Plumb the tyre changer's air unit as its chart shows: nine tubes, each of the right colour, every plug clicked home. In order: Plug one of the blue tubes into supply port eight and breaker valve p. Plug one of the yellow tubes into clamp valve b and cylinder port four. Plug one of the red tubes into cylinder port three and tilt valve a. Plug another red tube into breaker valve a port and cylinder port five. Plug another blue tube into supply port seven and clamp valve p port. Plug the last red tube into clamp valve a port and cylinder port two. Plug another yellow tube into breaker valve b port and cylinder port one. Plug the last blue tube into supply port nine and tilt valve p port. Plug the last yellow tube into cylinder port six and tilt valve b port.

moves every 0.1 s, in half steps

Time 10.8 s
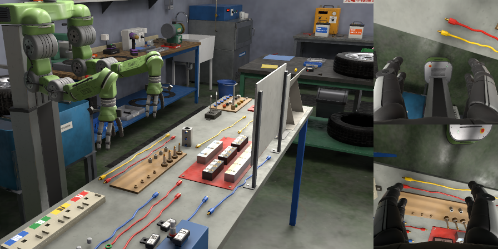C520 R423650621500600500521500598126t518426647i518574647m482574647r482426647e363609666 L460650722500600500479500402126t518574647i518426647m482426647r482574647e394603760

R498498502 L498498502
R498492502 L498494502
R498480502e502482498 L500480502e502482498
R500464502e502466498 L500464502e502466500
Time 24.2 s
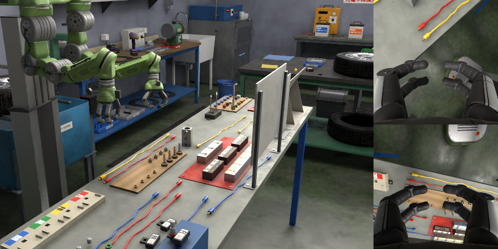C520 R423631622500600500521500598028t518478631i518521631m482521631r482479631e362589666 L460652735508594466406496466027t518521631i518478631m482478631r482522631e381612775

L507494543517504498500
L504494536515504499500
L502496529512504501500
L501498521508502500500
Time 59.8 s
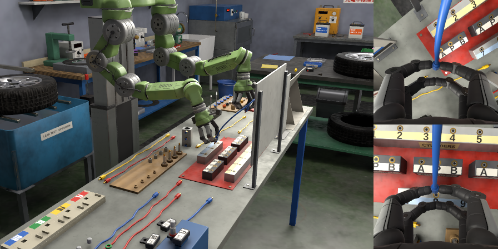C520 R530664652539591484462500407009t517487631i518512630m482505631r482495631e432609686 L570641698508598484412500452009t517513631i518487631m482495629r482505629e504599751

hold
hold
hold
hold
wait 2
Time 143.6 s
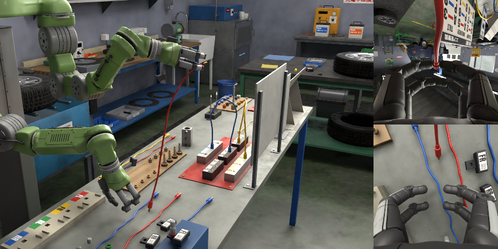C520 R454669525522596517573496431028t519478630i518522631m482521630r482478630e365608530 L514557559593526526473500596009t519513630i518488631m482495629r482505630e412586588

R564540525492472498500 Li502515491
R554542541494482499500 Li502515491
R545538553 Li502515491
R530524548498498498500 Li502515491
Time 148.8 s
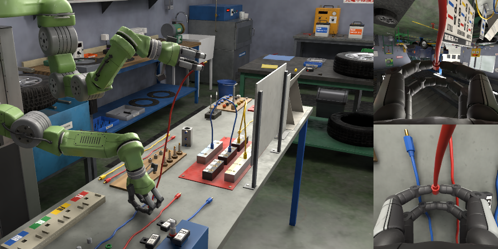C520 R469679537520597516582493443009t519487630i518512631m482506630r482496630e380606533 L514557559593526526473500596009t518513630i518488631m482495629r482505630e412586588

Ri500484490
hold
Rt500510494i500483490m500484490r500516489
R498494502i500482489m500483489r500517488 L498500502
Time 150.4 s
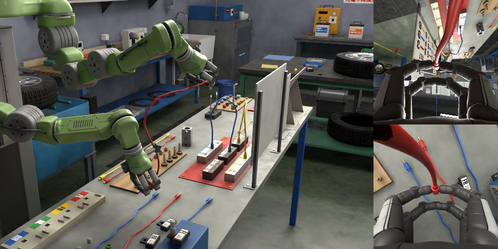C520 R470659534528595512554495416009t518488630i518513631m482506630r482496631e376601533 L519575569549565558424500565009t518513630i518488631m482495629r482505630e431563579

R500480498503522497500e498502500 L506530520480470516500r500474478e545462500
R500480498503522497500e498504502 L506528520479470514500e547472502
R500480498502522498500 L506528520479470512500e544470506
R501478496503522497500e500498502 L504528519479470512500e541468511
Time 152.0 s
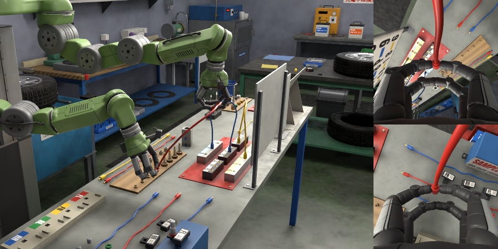C520 R474643531540592495490499401009t520488630i518512631m482506630r482496630e372598535 L523604583496599516402500479009t519513630i518488631m482495629r482505630e453554597

R503478497501522496500i498471476 L501530513477470493500t500489494i498519488m500515490r500485490
R501480496501522496500i498471476 L499530512479470493500t500491495i498516490m500512492r500488492
R501484496499518496500i499471476 L498524510483476494500i498516490
R499488496498512498500i499471476 L498514508487484495500i498515490
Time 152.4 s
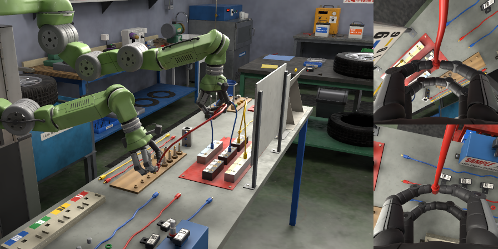C520 R475640530541590489476499403009t520488630i518512630m482506630r482496630e373597536 L524610584499600501408500460009t519513631i518488631m482495629r482505630e451562604

Ri499471476 L498506502i498515490
R496496499500502500500i499471476 L496500499i498515490
Ri499471476 Li498515490
R498498498 Li498515490
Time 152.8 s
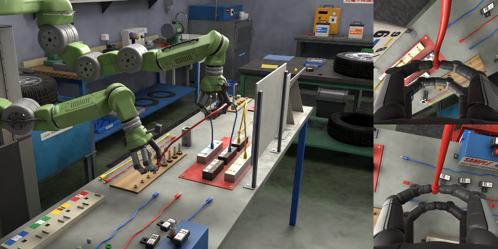C520 R475639530541590489474499403009t520488630i518512630m482506630r482496630e373597536 L524611585500600499409500459009t519513631i518488631m482495629r482505630e450563605

Li498515490
Li498515490
Li499515490
L494498501i499515490
R494498499 L492496498i499515490
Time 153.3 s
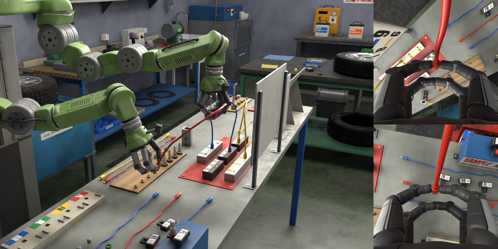C520 R475639530541590488474499403009t520488630i518512630m482506630r482496630e373597536 L524611585500600499409500459009t519513630i518488631m482495629r482505630e450563605

Li499515490
L494498499i499515490
Li499515491
Li499515491
Li499515490 B500502500
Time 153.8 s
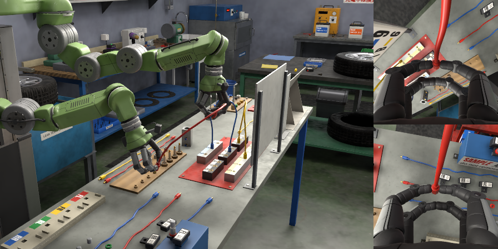C520 R475639530541590489474499403009t520488630i518512630m482506630r482496630e373597536 L524611585500600499409500459009t519513631i518488631m482495629r482505630e450563605

Li499515490 B501507500
Li499515491 B502516500
B502525500
B503533500
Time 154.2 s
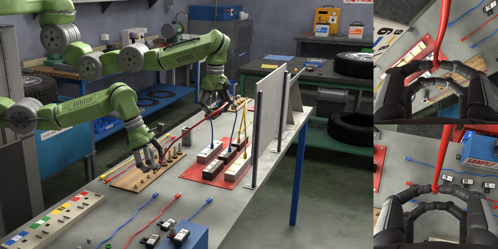C520 R477639532541590489474500403009t520488630i518512630m482506630r482496630e376597541 L525610587500600500409500459009t519513631i518488631m482495629r482505630e453563610

L503502513498498500500 B503539500
B504545500
L497500503 B505551500
B505555500
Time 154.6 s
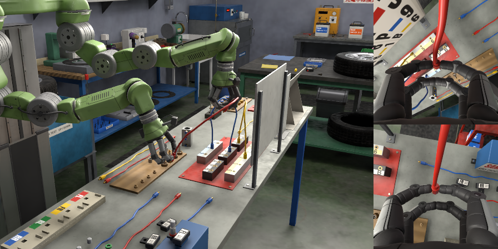C520 R487639548541590489474500403009t520488630i518512630m482506630r482496630e386597557 L535611603500600499409500458009t519513631i518488631m482495629r482505630e463563626

B505557500
B505559500
B506560500
B506560500
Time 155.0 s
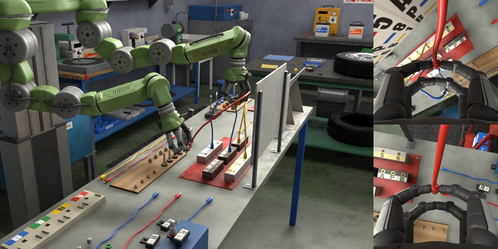C520 R502639572541590489474500403009t520488630i518512630m482506630r482496630e399597579 L550611627500600499409500458009t519513631i518488631m482495629r482505630e477563647

B505558501
B505555501
B505551500
B504546500
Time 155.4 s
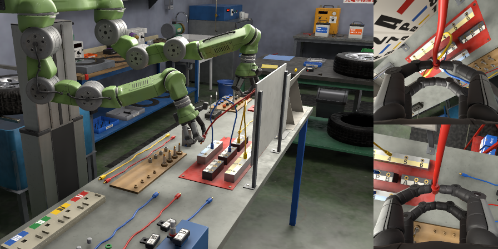C520 R515639593541590488474499403009t520488630i518512630m482506630r482496630e412597599 L563611648500600499409500458009t519513631i518488631m482495629r482505630e489563667

B503540500
B503533500
B503526500
B502518500
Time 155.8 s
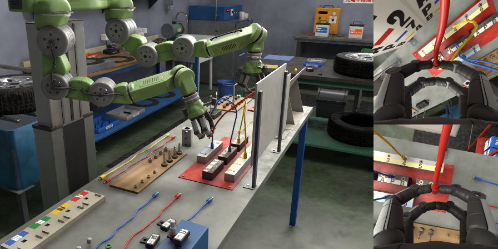C520 R522639605541590488474499403009t520488630i518512630m482506630r482496630e420597611 L571611660500600499409500458009t519513631i518488631m482495629r482505630e497563680

B501510500
hold
hold
hold
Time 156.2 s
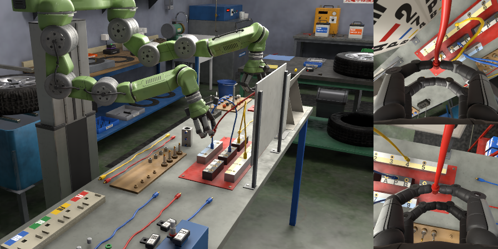C520 R524639607541590489474499403009t520488630i518512630m482506630r482496630e421597614 L572611662500600499409500458009t519513631i518488631m482495629r482505630e498563682

hold
hold
hold
L498498502
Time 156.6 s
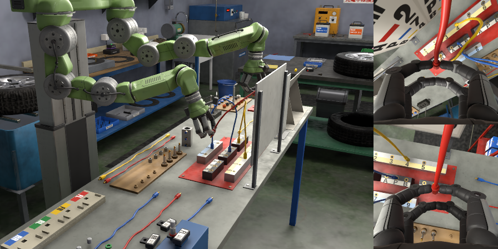C520 R524639607541590489474500403009t520488630i518512630m482506630r482496630e421597614 L572611662500600499409500458009t519513631i518488631m482495629r482505630e498563682

hold
hold
Ri501471476
Ri501471476
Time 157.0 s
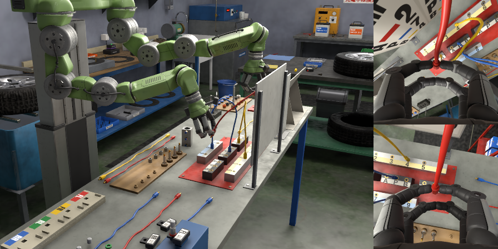C520 R524639607541590489474499403009t520488630i518512630m482506630r482496630e421597614 L572610662500600499409500458009t519513631i518488631m482495629r482505630e498563682

Ri501471476
R500500502i501471476 L495500503
R506510501500498500500i502471476 L490508516497500497500
R510524502500496498500i502471476 L483518531493502496500
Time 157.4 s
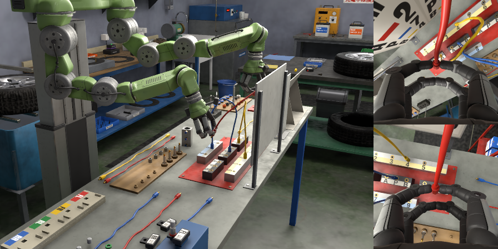C520 R524639607541590489474499403009t520488630i518512630m482506630r482496630e422597614 L572611662501600499409500458009t519513631i518488631m482495629r482505630e497565683

R514540509500494498500i502471476 L473534549487502495500
R516550520i502471476 L467548558485502495500t499489493i500516490m500514491r500486491
R512554529502500500500i502471476 L463564557485500495500t499488492i500519488m500516489r500483488
R507554532502502502500i502471476 L465570547487500495500t499486490i500522485m500519486r500481486
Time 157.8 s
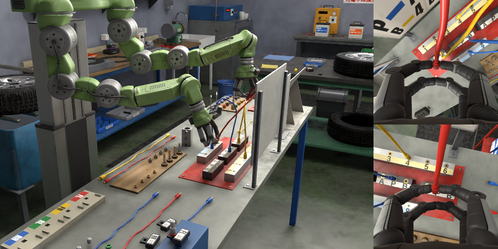C520 R528650611541591490477500403009t520488630i518512630m482506630r482496630e425599615 L566621674506599488409500459009t518513630i518488631m482495629r482505630e488579692

R508556530i502471476 L464578533491498496500i500521486m500518487
R509556523500502500500i502471476e509506506 L467578519493496496500t501490493i500516490m500513491r500487491e461570518
R505548515500502498500i502471476e510514508 L474566508494496499500t501491494i500515491m500512492r500488492e482538508
R502534509i502471476 L481546502
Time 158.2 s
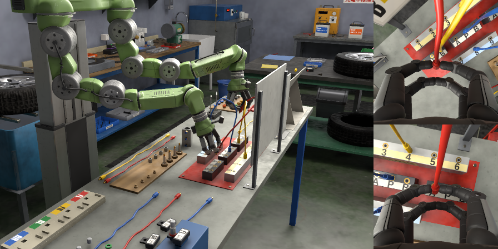C520 R530662617540591490476500403009t520488630i518512630m482506630r482496630e428601617 L560637679508598482410500457009t518513630i518488631m482495629r482505630e479592697

R499518504i502471476 L488522499t500490494i500517490m500514491r500486491
R496504501498500498500i502471476 Lt500491494i500515491m500512492r500488492e498522500
Rt498519486i502471476
Ri502471476 L496498499
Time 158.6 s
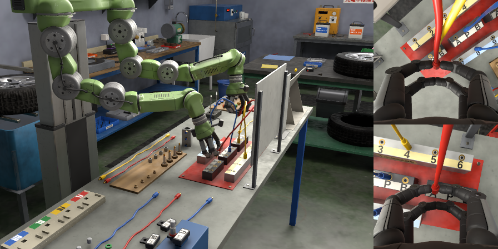C520 R530664617541591489475500403009t519488630i518512630m482506630r482496630e427603617 L559641679509598482410500456009t518513630i518488631m482495629r482505630e478595697

Ri502471476
Rt501519487i502471476
R498498500i502471475 L498498500500498498500
R500498500i502471475 L498498500
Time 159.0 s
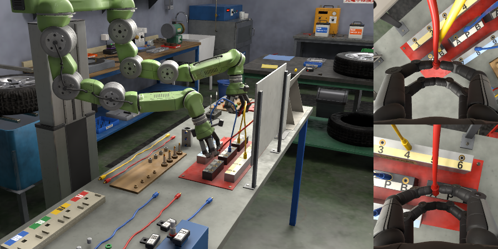C520 R530664617541591489475500403009t518488630i518512631m482506630r482496630e427603617 L559641679509598482410500456009t518513630i518488631m482495629r482505630e478595697

Ri502471475
Ri502471475
Ri502471475
Ri502471475
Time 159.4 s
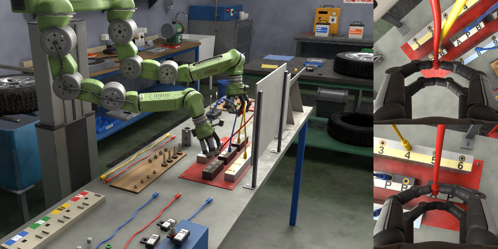C520 R531664617541591489475500403009t518488631i518512631m482506630r482496630e428602617 L559641679509598482410500456009t518513630i518488631m482495629r482505630e478595697

Ri502471475
Ri502471475
Ri502471475
Ri502471475
Ri502471475
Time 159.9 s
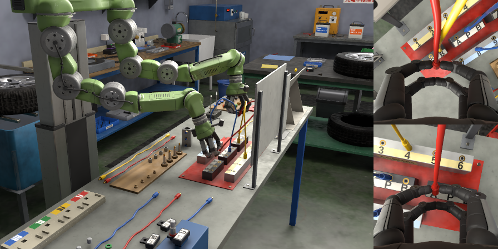C520 R531664617541591489475500403009t519488631i518512631m482506630r482496630e428602617 L559641679509598482410500456009t518513630i518488631m482495629r482505630e478595697

R510502494i502471475
R527508488502502500500i502471475
R527512488i502471475
R516514493i502471475
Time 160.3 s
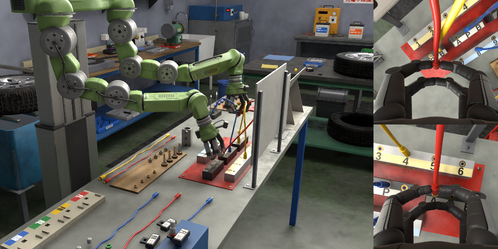C520 R535666616540591490475500403009t519488631i518512631m482506630r482496630e433601617 L559641679509598482410500456009t518513630i518488631m482495629r482505630e478595697

R502514498i502471475
R494510501i502471475
R487510501i502471475
R489508502i502471475
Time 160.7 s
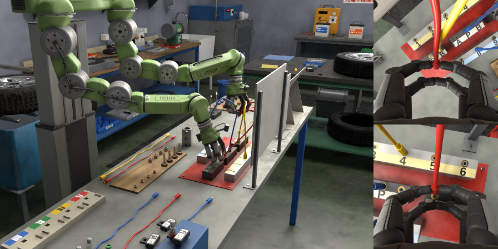C520 R535669616540591490475500403009t519488631i518512631m482506630r482496630e433601617 L559641679509598482410500456009t518513630i518488631m482495629r482505630e477595697

R491506502i502471475
R494506501i502471475
R487504501501500506500i502471475
R479504503503500515500i502471475
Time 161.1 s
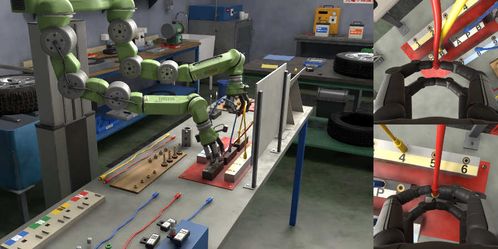C520 R534670616539591490475500403009t519488631i518512630m482506630r482496630e433602617 L559641679509598482410500456009t518513630i518488631m482495629r482505630e478595697

R474504505507500522500i502471476
R472504506508498528500i502471476
R474504506509498535500i502470476
R480506506508500537500i502471476
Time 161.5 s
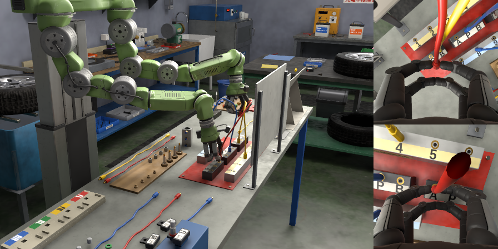C520 R531669617523597495475501403009t519488631i518513630m482506630r482496630e440595616 L559641679509598482410500456009t518513630i518488631m482495629r482505630e477595697

R487506501506500528500i502470476 L498498500
R494502499i502470476
R494504499i502470476
R492504500502500502500t500519486i502471476
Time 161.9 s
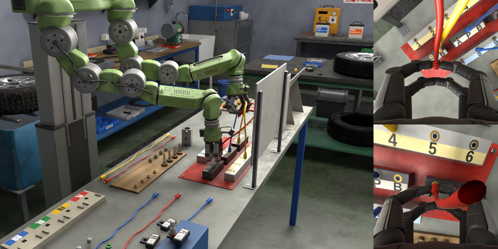C520 R530670617511599497475500403009t519488631i518512630m482506630r482496630e448589616 L560641679509598482410500456009t518513630i518488631m482495629r482505630e478595697

R492500500i502470476
Ri502471476
Rt499519486i502471476 Lt500491495i499515490
Ri502471476
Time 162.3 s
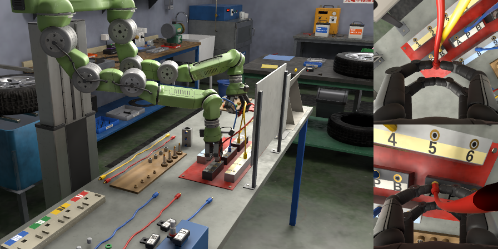C520 R530670617510599497475500403009t519488631i518512630m482506630r482496630e448588616 L559641679509598482410500456009t518513630i518488631m482495629r482505630e477595697

Ri502471476
Ri502471476
Ri502471476
Ri502471476
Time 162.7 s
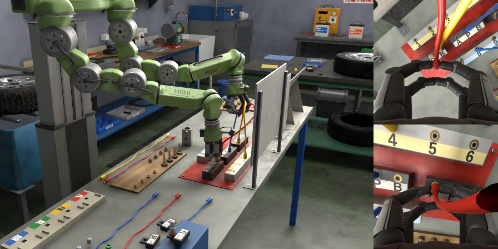C520 R530670617510599497475500403009t517487631i518512630m482506630r482496630e448588616 L559641679509598482410500456009t518513630i518488631m482495629r482505630e477595697

R492506500i501471476
R492512500i501471476
R490516500i501471476
R487520501i501471477
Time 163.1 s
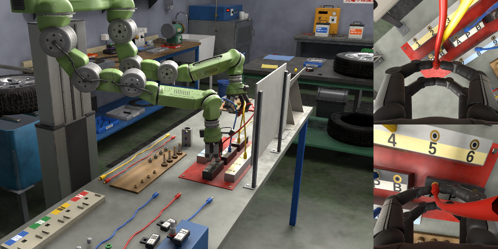C520 R530670617511599497475500403009t517487630i518513630m482506630r482496630e448589616 L559641679509598482410500456009t518513630i518488631m482495629r482505630e478595697

R487524501
R485528501 Li499515491
R484528500 Li499515491
R484528498 Li499515491
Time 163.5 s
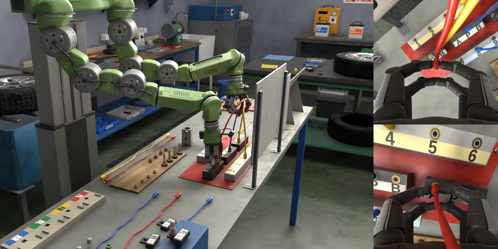C520 R530672617512599497475500403010t517488630i518513630m482506630r482496630e448589616 L559641679509598482410500456009t518513630i518488631m482495629r482505630e478595697

Li499515490
Li499515490
Li499515491
Li499515491
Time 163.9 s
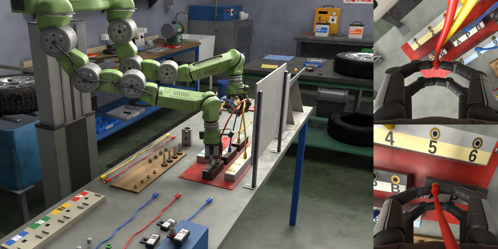C520 R530672617512599497475500403010t517488630i518513630m482506630r482496630e448590616 L559641679509598482410500456009t518513630i518488631m482495629r482505630e478595697

Li499515491
Li499515490
R486516499 Li499515490
R488510499 Li499515491
R490504500 Li499515491
R490500500 Li499515491
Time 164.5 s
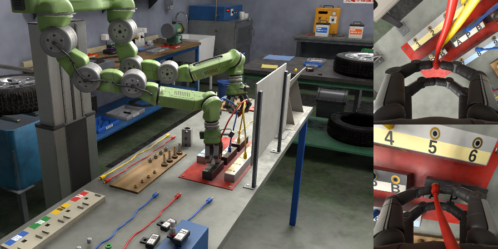C520 R530672617511599497475500403010t517488630i518513630m482506630r482496630e448589616 L559641679509598482410500456009t518513630i518488631m482495629r482505630e478595697

Li499515490
Li499515490
Li499515491
Li499515491
R494496499500500500500 Li499515491
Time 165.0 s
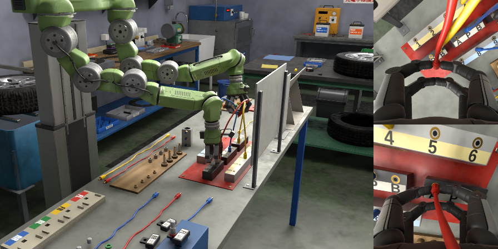C520 R530672617510599497475500403009t517488630i518513630m482506630r482496630e448589616 L559641679509598482410500456009t518513630i518488631m482495629r482505630e477595697

Li498515490
Li498515490
Li498515491
Li498515491
Li498515491
Rm500473476r500527475
Rm500474476r500526475 Li500515490m500511492
Rt501516489i500475483m500478482r500522481
R494500501t501507496i500489495m500492494r500508494
R492502500t500499500i500499500m500503500r500497500e500508498
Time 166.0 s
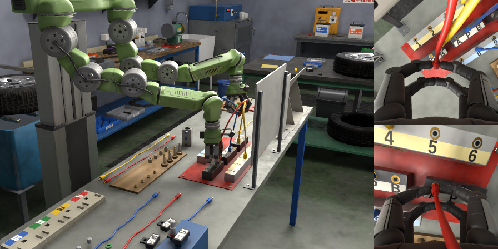C520 R530672617510599497475500403009t518488630i518513631m482506630r482496630e449589616 L559641679509598482410500456009t518513630i518488631m482495629r482505630e477595697

Rt500498500i500501500m500505500r500495500e498508498 Li498515491m500512493
Rt499498500i500502500m500505501r500495501 Li498515491
Rt500498499i500502499m500505500r500495500 Li498515491
Rt500495500i500505500m500506500r500494500 Li498515491
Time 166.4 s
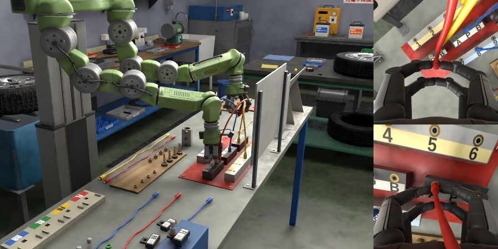C520 R530672617510599497475500403014t517485630i518514631m482511630r482491631e448590616 L559641679509598482410500456009t518513630i518488631m482495629r482505630e478595697

R496498499t500490501i500510500m500513500r500485500 Li498515491
Rt500494500i500508500r500487500 Li498515491
Rt501498500i500504500m500508500r500491500 Li498515491
Rm500503500 Li498515491
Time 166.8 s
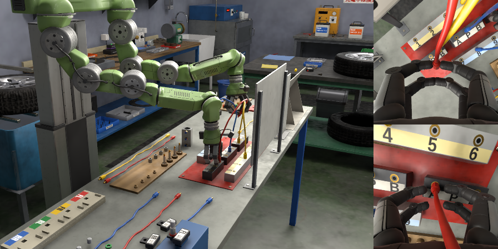C520 R530672617510599497475500403029t518477631i518522631m482522630r482479631e448590616 L559641679509598482410500456009t518513630i518488631m482495629r482505630e478595697

Ri500499500 Li498515491
Rm500499500 Li498515491
Rr500501500 Li498515491
R496496499e502508498 Li498515491e504498499
R494482501500494498500e492510498 Li498515491
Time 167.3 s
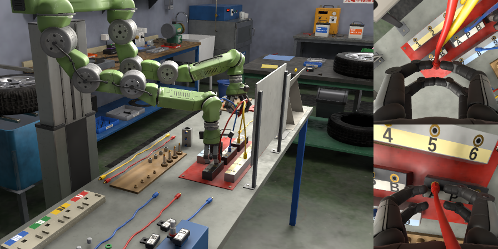C520 R530672617510599497475500403027t519479630i518522630m482522630r482477631e448591616 L559641679509598482410500456009t518513630i518488631m482495629r482505630e478595697

R490466506500488498500e485506501 Li498515491
R492458529501480496500 Li498515491
R488466553499472496500 Li498515491
R472474563499470494500 Li498515491
